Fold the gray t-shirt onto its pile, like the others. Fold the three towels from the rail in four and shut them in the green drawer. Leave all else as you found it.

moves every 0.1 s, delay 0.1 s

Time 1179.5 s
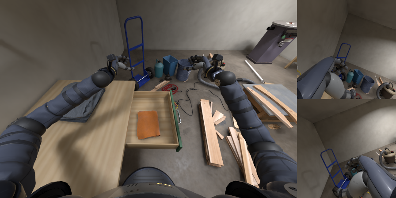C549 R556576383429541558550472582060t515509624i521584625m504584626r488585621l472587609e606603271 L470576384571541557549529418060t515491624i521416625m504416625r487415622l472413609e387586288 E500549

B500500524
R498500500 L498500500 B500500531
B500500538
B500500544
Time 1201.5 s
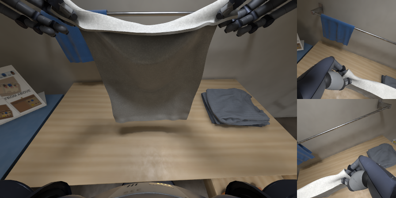C549 R531509306428568514548535581000t516539624i522551626m503547626r488547621l472549610e618515269 L462509304571569516551465421000t516460625i523448626m507451626r487453622l472451609e376514268 E500549

R498524497496500499500 L498524496496501500500
R498524496497500500500 L498524496497500500500
R499525496497500500500 L498524496497500500500
R499524496497500500500 L498524497497500500500e493510494
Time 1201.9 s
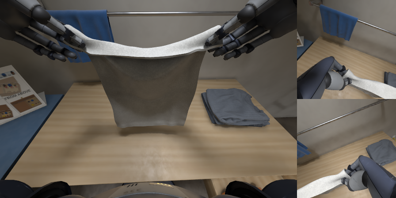C549 R530520304429569510548538579000t516539624i522551626m503547626r488547621l472549610e620519269 L461520303571569512551461423000t516460625i523448626m507451626r487453622l472451609e372519267 E500549

R499524497497499500500 L498524497496500500500e493510494
R499524498496500500500 L498524497496500500500e495510496
R499524499496500499500 L499524499497500500500
R499522500497500500500 L499523500497500500500
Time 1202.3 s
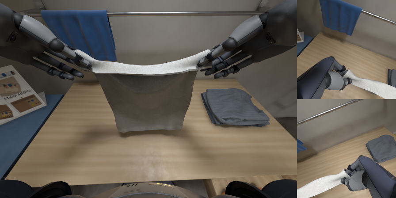C549 R530531303428570507548542577000t516539624i522551626m503547626r488547621l472549610e622524269 L460531301571570508551457425000t516460625i523448626m507451626r487453622l472451609e369524265 E500549

R500521503498500500500 L499521503
R500521507498500500500 L500520507498500500500
R500520512 L500520512
R500518515499500500500 L500518515499500501500
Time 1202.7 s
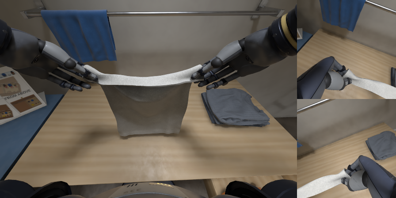C549 R529541304428570504548545575000t516539624i522551626m503547626r488547621l472549610e624528269 L460540303571570506551455427000t516460625i523448626m507451626r487453622l472451609e367528265 E500549

R500511511 L499511511
hold
hold
L500499498
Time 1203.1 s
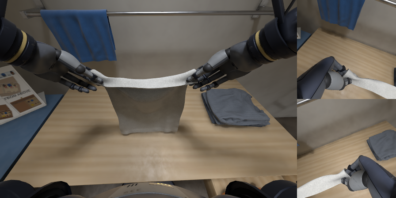C549 R529546308428570503548546575000t516539624i522551626m503547626r488547621l472549610e624531269 L460546307571571505551454427000t516460625i523448626m507451626r487453622l472451609e367531266 E500549

hold
hold
R500500501
hold
